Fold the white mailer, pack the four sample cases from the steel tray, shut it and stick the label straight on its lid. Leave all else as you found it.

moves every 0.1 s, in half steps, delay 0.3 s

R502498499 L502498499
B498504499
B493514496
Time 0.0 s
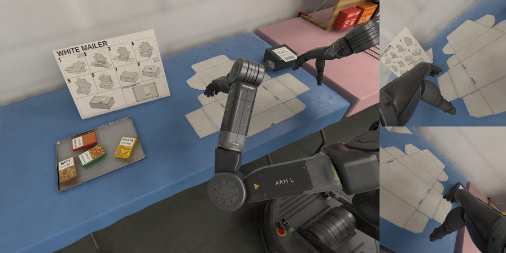C550 R611633424500600500452500588096t515488623i521606624m504606625r487607622l472604602e690590444 L525633391500600500548500412096t515512623i521394624m504394625r487393622l472396602e519628307

B487529491
B482541487
B478550485
B476554485
L503498500 B476553484
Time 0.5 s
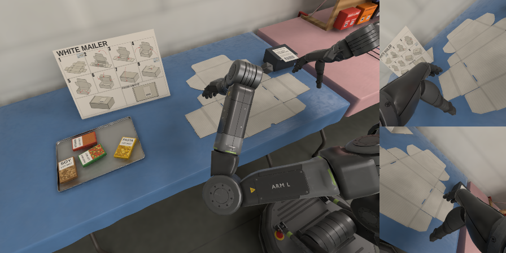C550 R609633419500600499454500589096t515488623i521606624m504606625r487607622l472604602e688590439 L522633388500600500546500411096t515512623i521394624m504394625r487393622l472396602e515628303

B479547485
B483537489
B489525493
hold
hold
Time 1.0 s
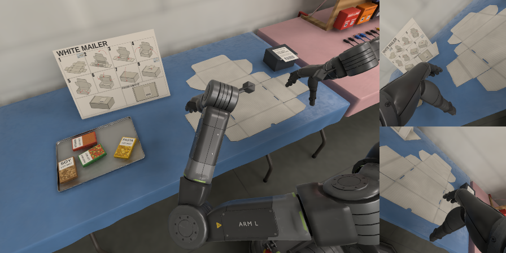C550 R595633397500600500459500591096t515488623i521606624m504606625r487607622l472604602e676590414 L506633370500600500542500409096t515512623i521394624m504394625r487393622l472396602e496628288

hold
R502498499
hold
hold
hold
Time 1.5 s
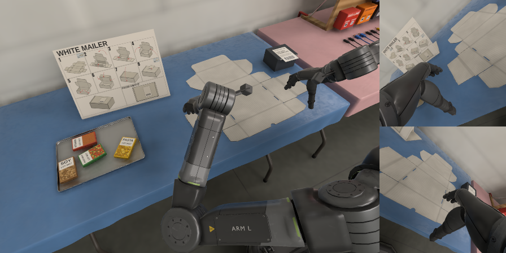C550 R594634395500600500460500591096t515488623i521606624m504606625r487607622l472604602e674591408 L505633370500600500541500409096t515512623i521394624m504394625r487393622l472396602e491628286

hold
hold
R503492498 L502492499
R502480496e501484494 L502478496e503484498
R502462496503500500500e504466489 L502460496501500502500e506466495
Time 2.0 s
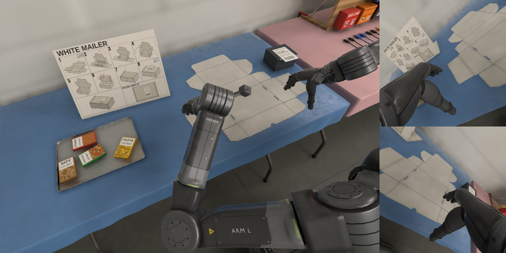C550 R593633394500600500459500591096t515488623i521606624m504606625r487607622l472604602e673590408 L504633369500600500541500409096t515512623i521394624m504394625r487393622l472396602e491628285

R503448498e508452484 L505446496e508452494
R505444496e508450484 L505444496e509452498
R502444499e508448484 L503444500e508452501
R500450500e508450484 L501450502500500500500e509454498
R501456502e508452487 L501452502e509454496
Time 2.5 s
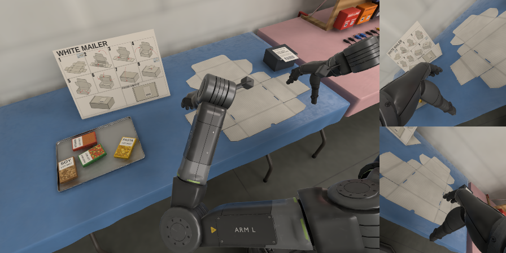C550 R593625394500600501459499591096t515488623i521606624m504606625r487607622l472604602e674584406 L505624368500600501541501409096t515512623i521394624m504394625r487393622l472396602e492622284

R503454500e508452487 L502454499e508454494
R504456499e508456487 L503456498e506456495
R502460499e507460490 L503460500e508460497
R503464500498500501500e506462491 L501464502e508462497
R501472502e506466491 L501472502500500500500e508466494
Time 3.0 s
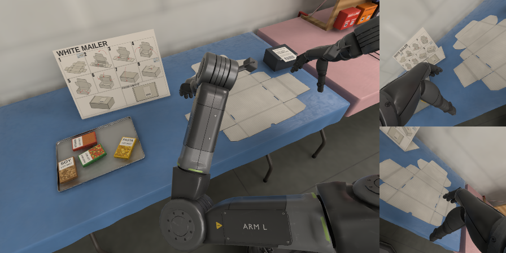C550 R593612394500600501459499591096t515488623i521606624m504606625r487607622l472604602e676571402 L504612368500600500541500409096t515512623i521394624m504394625r487393622l472396602e495609284

Le506482495
R502496499500500500500
hold
L502494499500500500500
hold
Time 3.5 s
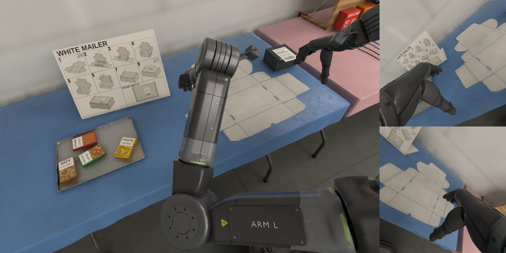C550 R593606394500600500459500591096t515488623i521606624m504606625r487607622l472604602e677562400 L504606368500600500541500409096t515512623i521394624m504394625r487393622l472396602e497600283

hold
R502498496498500501500
R500502493495500504500
R493508488488502507500
R486512478478506511500e501512502
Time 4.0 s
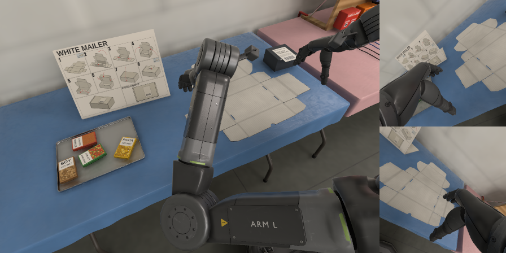C550 R593606394500600500459500591096t515488623i521606624m504606625r487607622l472604602e677562400 L504606368500600500541500409096t515512623i521394624m504394625r487393622l472396602e497601283

R479516468471508514500e501508502
R475520459461510519500e500514500
R469520451452514523500e500522500
R462514446445518526500e500530500
R458508439436524528500e503534500
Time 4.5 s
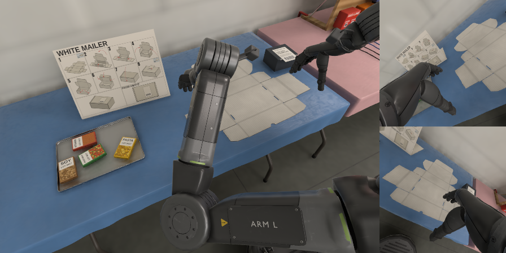C550 R588609388491598482463513592096t515488623i521606624m504606625r487607622l472604602e677564400 L504606369500600500541500409096t515512623i521394624m504394625r487393622l472396602e497600283

R454498437429530528500e503536500
R448484439418536531500e504540499
R444470447410542529500e506542498
R440456460399550528500e506546495
R441444477392554525500e505550494
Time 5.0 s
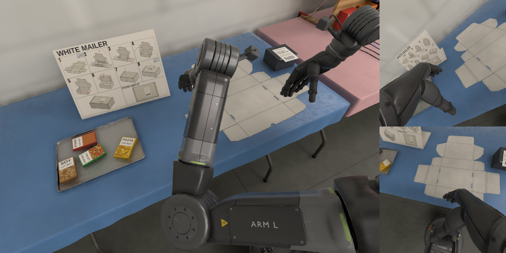C550 R576611371463569438474556579096t515488623i521606624m504606625r487607622l472604602e677572400 L504606368500600500541500409096t515512623i521394624m504394625r487393622l472396602e497600283

R442436506385558523500e507550492
R446432538375564520500e508552491
R453436572369566517500e509554488
R464448603365566515500e509554486
R475466635362568515500e508552484
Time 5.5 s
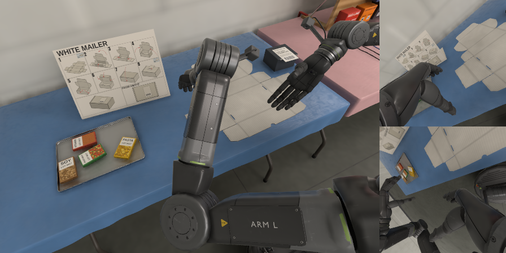C550 R558595366422490438480597510096t515488623i521606624m504606625r487607622l472604602e678583399 L504606368500600500541500409096t515512623i521394624m504394625r487393622l472396602e497600283

R492488658363570517500e507550482
R508510673365570520500e505546484
R527524681371572523500e502538486
R543540680382572525500e497530490
R559544670391572528500e491522492
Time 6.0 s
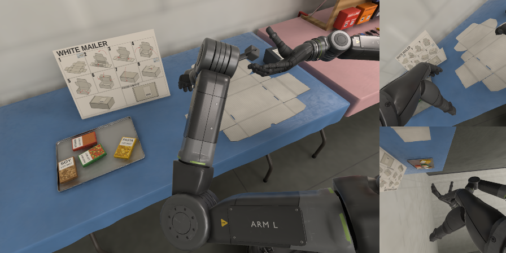C550 R550585401416458533448549430096t515488623i521606624m504606625r487607622l472604602e681596396 L504606368500600500541500409096t515512623i521394624m504394625r487393622l472396602e497600283

R569544658401574528500
R578542639411574528500
R582540618420572527500
R582536594428568523500
R579530573434564521500e476486508
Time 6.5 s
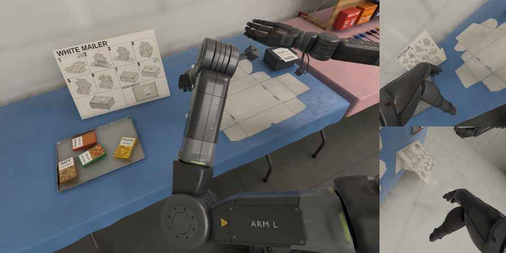C550 R564598448465514592409472469096t515488623i521606624m504606625r487607622l472604602e680602393 L504606368500600500541500409096t515512623i521394624m504394625r487393622l472396602e497600283

R573528548439560518500e476480511
R567526530442556516500e474480509
R558526512443550514500e475482506
R550524498447544512500e476482505
R544522485450540510500e478486504
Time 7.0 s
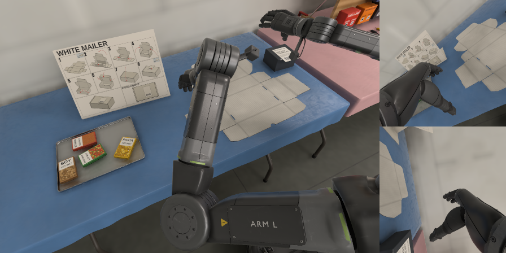C550 R585610469508567574420460545096t515488623i521606624m504606625r487607622l472604602e674601394 L504606368500600500541500409096t515512623i521394624m504394625r487393622l472396602e497600283

R536520478455534506500e479486505
R530514473458528504500e481486504
R524510472462524503500e482486503
R519506471470520503500e485488503
R515504474476518501500
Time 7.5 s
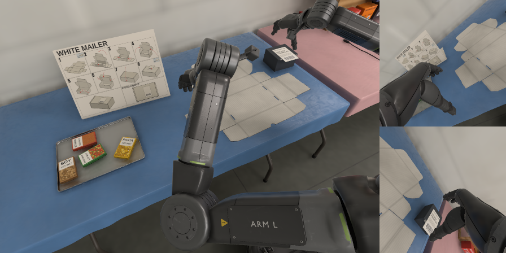C550 R597618465521593531447485583096t515488623i521606624m504606625r487607622l472604602e669597395 L504606368500600500541500409096t515512623i521394624m504394625r487393622l472396602e497600283

R513502478478514501500
R510500483484508502500
R506500488490504500500
hold
hold
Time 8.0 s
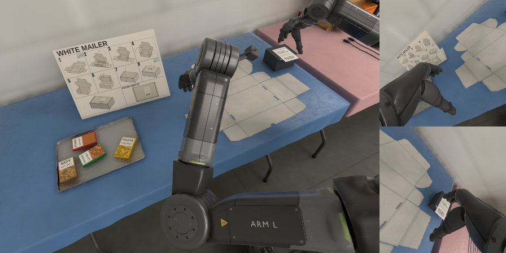C550 R601620457522597503461506592096t515488623i521606624m504606625r487607622l472604602e666595396 L504606368500600500541500409096t515512623i521394624m504394625r487393622l472396602e497600283

R504498499500502500500
hold
Lm500501500r500501500
R501526502501502494500t500505501i500495501m500495500r500495500l500497502 L504522522497502500500t500496501i500505501m500505500r500505500l500503502
R498572507505506486500 L506558555494504502500
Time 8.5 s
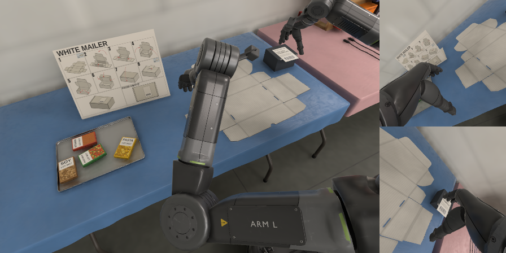C550 R601620456523597500463509592096t515488623i521606624m504606625r487607622l472604602e665594396 L504606368500600500541500409096t515512623i521394624m504394625r487393622l472396602e497600283

R496608511507510480500t500504501i500495501m500495500r500495500l500497502 L506586582490504503500t500496501i500505501m500505500r500505500l500503502
R495616514508510477500t500505500i500495500m500495500r500495500l500496502 L505594588488506504500t500494500i500504500m500505500r500505500l500504502
R496614511508510477500t500503501i500499500m500499500 L507594587490506503500t500494501m500501500
R497612510509510478500t500511502i500496501m500498500r500497500 L507592587491506504500t500484502i500508501m500503500
R499582506508508484500t500501500i500499500m500498500l500501500 L507590587491506504500t500496500i500502500
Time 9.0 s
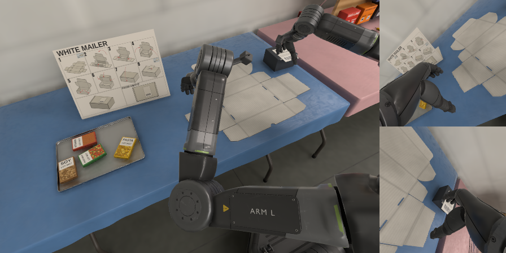C550 R601636458533594502468509594093t515493624i521600625m504601625r488601622l472601604e661598394 L504619380500600494538495408093t515508624i521400625m504399625r488399622l472399604e500604290

R501538502t500506500i500496500l500499500 L507592587491506504500t500490501i500505501m500505500
R503506500502500499500t500511500i500493500m500496500 L507594587491506504500t500507499i500497499m500501500
Rt500518501i500491501m500495500 L507594587492506503500
Rt500494499i500503500m499500500 L506568565495504504500
Rm500502500 L503532530
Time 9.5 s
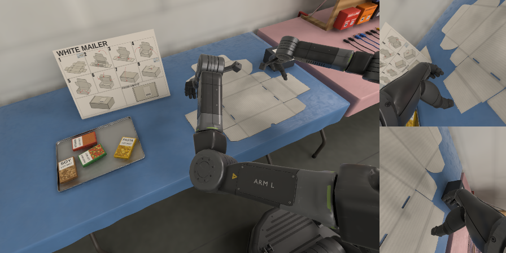C550 R600656460546589504476509597080t515501625i521595626m504597625r488598622l472597606e649604389 L505644403497599484533485407075t515495626i521407626m504404625r488402622l472402606e510610309

Ri500507499
Rt500494499
hold
R502498499 L502496499500500500500
hold
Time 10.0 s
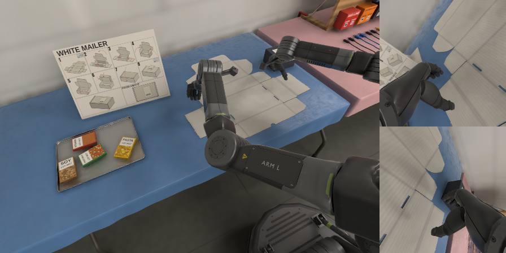C550 R601656460546589504475509597083t515498625i521596626m504597625r488598622l473594607e649604389 L505656414495598480531482407084t515503625i521403625m504404625r488402622l472402606e520609322

R503496498 L503496500
hold
hold
hold
R502524499 L502524499
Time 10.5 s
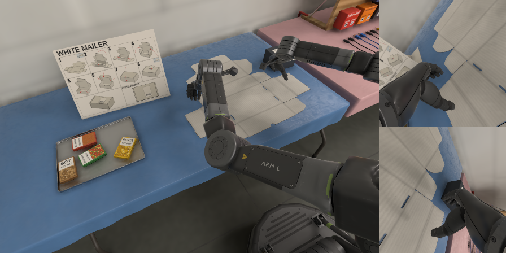C550 R601656460546589504475509597085t515497624i521597626m504597625r488598622l473594607e649604389 L505655414496598480531482407084t515503625i521403625m504404625r488402622l472402606e520609322

R500548497 L503548498
R501550494499500498500 L505552496
R499532496 L506532498
R499516488e499502498 L511516494
R501504477e514506502 L516504488
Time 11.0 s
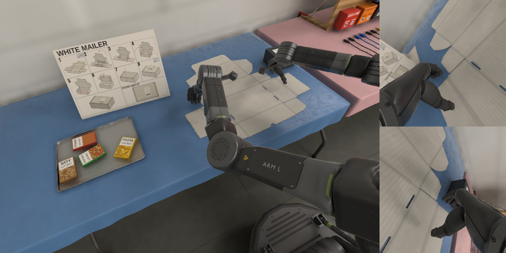C550 R601663460546589503475509596085t515497624i521597626m504597625r488598622l473594607e648605387 L505662414496598480531482407084t515503625i521403625m504404625r488402622l472402606e521611322

R508502460 L516502468
R512502442i502498500 L513500451500502500500i501501501
R516502434498502501500 L511500437
R516502431i502496501 L511500434497502500500e471514444
R516502431497502500500i502495501 L512500436497502500500i500503501e472510446
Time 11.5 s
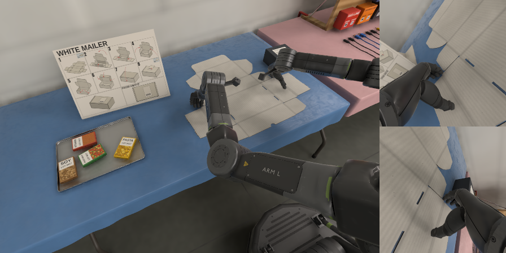C550 R601666455546589504475508597086t515497624i520599625m504597625r488598622l473594607e650608387 L508665410495598481531483406085t515503625i521402625m504404625r488402622l472402606e521614319

R516502434496502498500 L512500439497502500500i500504501
R516502434496504498500i502494501 L512500439
R515502432 L511502437497502500500i500504500
R516502431i501494502 L511502437
R516502431 L511502437497502500500i500503500
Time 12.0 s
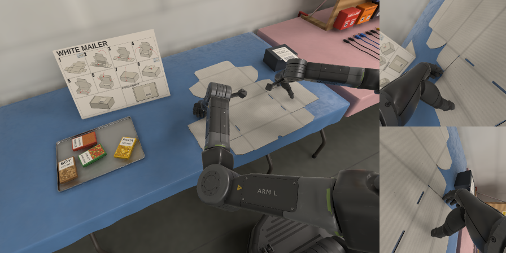C550 R604666438545589504477508597086t515497624i521599625m504597625r488598622l473594607e662615386 L511665394495598481529484406085t515503625i521402626m504404625r488402622l472402606e514619304

R516502431496502498500e523514491 L511500437
R516502431 L511500437497502500500
R517504433496502498500i501495501 L512500439
R516498438497502500500 L510496443497502500500
R513476463 L504472465
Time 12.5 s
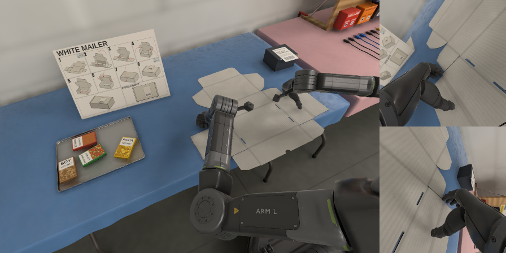C550 R607665421545589503478508597085t515497624i521597626m504597625r488598622l473594607e669620383 L514665379494598482528484405084t515503625i521404625m504404625r488402622l472402606e509620289

R510452493497498500500i501496500 L505450486500502497500
R509456523496480508500i500501499 L548458492511514494500i500499500
R515478537495462516500i499504499 L601486482518526491500i500498500
R519490543495452524500 L631500473524532489500
R519490543495450526500i499503500e592472504 L633502471527532490500e515520459
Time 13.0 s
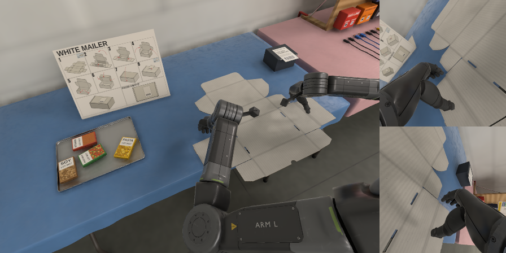C550 R610660413545589503477508597082t515497624i522592626m504597625r488597622l473594607e672622382 L516659370495598483526484405083t515503625i521405626m504404625r488402622l472402606e506618280

R516492545495448526500e590468501 L631504473526532488500
R514492547496448525500e582468497 L630506474526532488500
R514494547496448525500 L630506474526532488500
R517494547495448526500 L621504475524530489500
R517492547495450526500 L575502484517520493500
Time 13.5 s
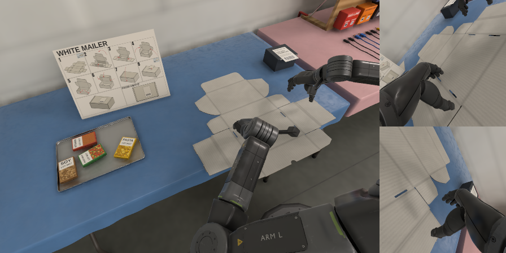C550 R613658424523597513437504577085t515497624i521597626m504597625r488597622l473594607e693616384 L549659365502600506497506400084t515503625i521403626m504404625r488402622l472402606e509622270

R517492550496450525500 L530500493
R514492549496452525500
R516494548495454524500
R514494549495454524500
R513494548496452525500
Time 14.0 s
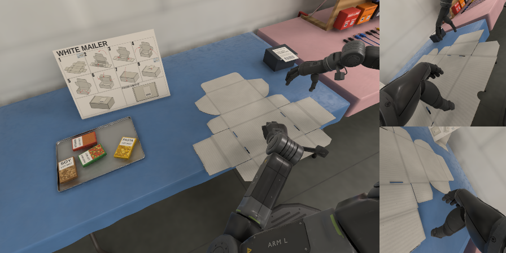C550 R616656437496599513409491541085t515497624i521597626m504597625r488597622l473594607e707608383 L570660362509598520481521404084t515503625i521403626m504404625r488402622l472402606e515629265

R510494544498454524500
R510494540498458521500
R508494534497464517500
R504496519498478511500
hold
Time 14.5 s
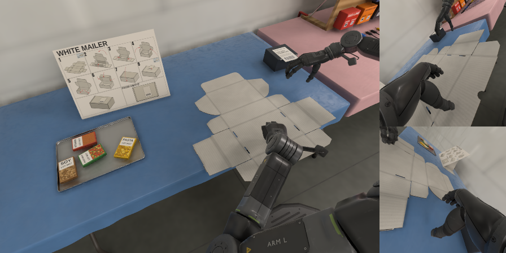C550 R618655449472596501404472503085t515497624i521597626m504597625r488597622l473594607e699608386 L570660362510598519481521404084t515503625i521403626m504404625r488402622l472402606e515629265

hold
R502498499502500499500
R502498499
hold
hold
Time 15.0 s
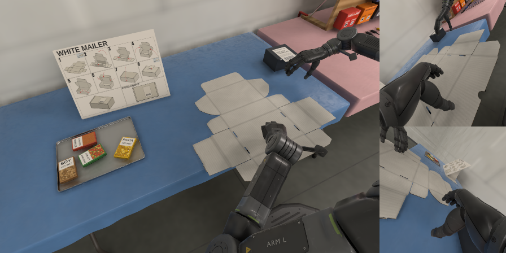C550 R618655452466594496407465491085t515497624i521597626m504597625r488597622l473594607e687607390 L570660362510598519481521404084t515503625i521403626m504404625r488402622l472402606e515629265

hold
hold
L500498497
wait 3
Lt503498500i501497499m500499500
Lt526482501i503483494m500489500r499497500
Lt551453489i508465483m500467495r497482496l496495497
Lt551427470i511458473m501453484r494468490l489487492
Lt528429463i509472478m502456475r491459477l485481485
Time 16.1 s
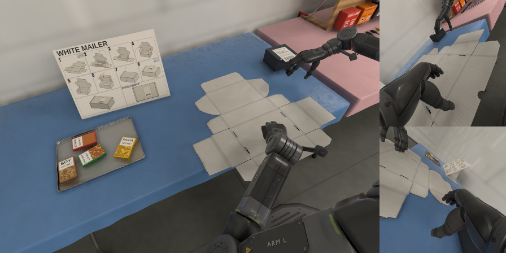C550 R618655452466594496407466490085t515497624i521597626m504597625r488597622l473594607e687607390 L570660362510598519481521404084t516502625i521403625m504403625r488402622l472402606e515629265

Lt505452470i505487487m501474480r493472480l484480479
Lt498482487i502494492m501487487r496484484l489487484
Lt494493497m500495494r498493491
Lt497497499
L500514500499500498500
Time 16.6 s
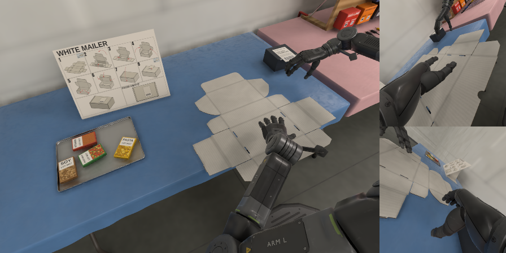C550 R618655452466594496407466490085t515497624i521597626m504597625r488597622l473594607e687607390 L570660362510598519481521404052t574420591i533358598m505348604r479359602l457384593e515629265

R499498498 L501544502496500498500m500498497r500499499
R497500500 L501568502493500498500
R498502501 L501578502493500498500
R498500501 L501568502496498498500
R497500500 L502552499
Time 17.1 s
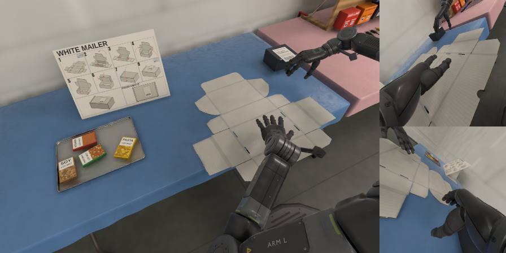C550 R618655452466594496407466490085t515497624i521597626m504597625r488597622l473594607e687607390 L570664362511598518481520404048t569413587i534354593m506346602r477352593l451377583e516630265

L500532500507500502500
R499500498 L497522502519500509500m500498497
R498502501 L496518505525500514500m500498497
R498502501 L496516508529500516500
R498502501 L494514509530500517500t500502503
